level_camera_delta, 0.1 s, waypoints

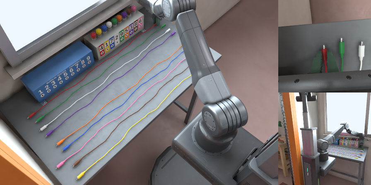R 100 1034 1134, 9 99 9, 71 0 -70, 11. Base. Camera 1847, 0 84 54, 100 0 0

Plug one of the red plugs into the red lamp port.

R497486492500486500489 B500500500
